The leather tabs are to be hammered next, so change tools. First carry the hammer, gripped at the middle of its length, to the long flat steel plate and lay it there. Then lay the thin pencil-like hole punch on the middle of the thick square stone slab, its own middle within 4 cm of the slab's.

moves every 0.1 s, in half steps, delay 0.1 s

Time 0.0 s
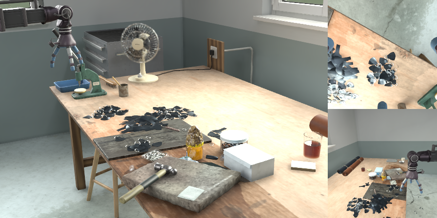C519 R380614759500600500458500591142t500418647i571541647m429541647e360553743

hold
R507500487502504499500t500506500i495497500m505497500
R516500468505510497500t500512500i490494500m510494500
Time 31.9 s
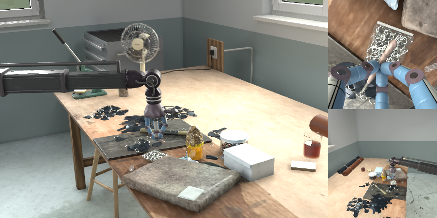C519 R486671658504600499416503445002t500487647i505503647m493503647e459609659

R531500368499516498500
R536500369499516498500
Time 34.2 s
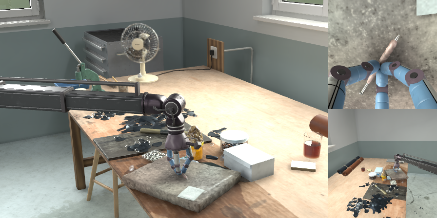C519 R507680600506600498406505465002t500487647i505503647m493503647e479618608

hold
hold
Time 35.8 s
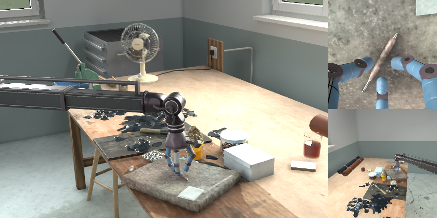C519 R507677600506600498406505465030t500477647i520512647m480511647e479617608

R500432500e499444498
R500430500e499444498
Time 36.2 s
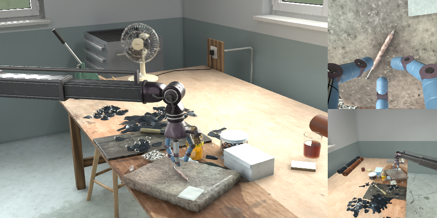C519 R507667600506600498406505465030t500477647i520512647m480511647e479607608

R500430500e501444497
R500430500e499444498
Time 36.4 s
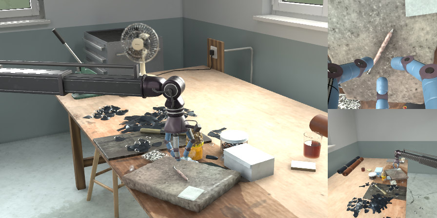C519 R507662600506600498406505465030t500477647i520512647m480511647e479602608

R500430500e499444498
R500438500e502444499
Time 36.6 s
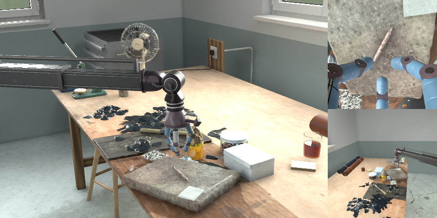C519 R507657600506600498406505465030t500477647i520512647m480511647e479597608

R500452500e502452499
hold
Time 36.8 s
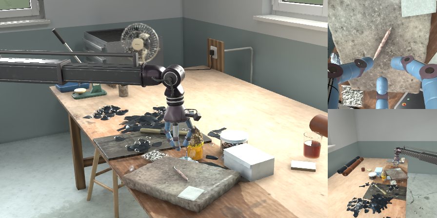C519 R507652600506600498406505465030t500477647i520512647m480511647e479592608

hold
hold
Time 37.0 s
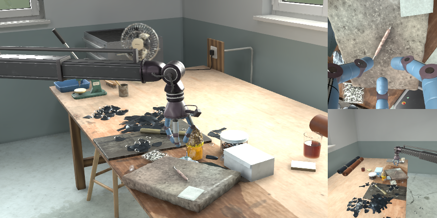C519 R507650600506600498406505465030t500477647i520512647m480511647e479589608

hold
hold
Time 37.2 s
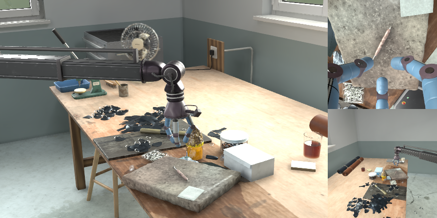C519 R507650600506600498406505465030t500477647i520512647m480511647e479589608

hold
hold
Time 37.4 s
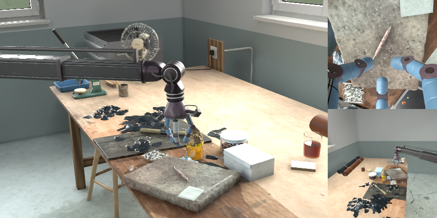C519 R507650600506600498406505465030t500477647i520512647m480511647e479589608

hold
hold
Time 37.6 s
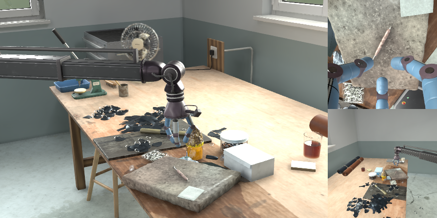C519 R507650600506600498406505465030t500477647i520512647m480511647e479589608

hold
hold
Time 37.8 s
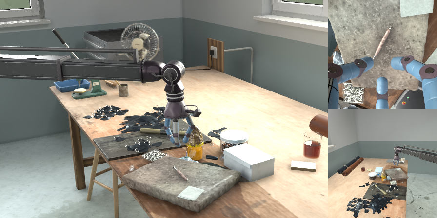C519 R507650600506600498406505465030t500477647i520512647m480511647e479589608

done
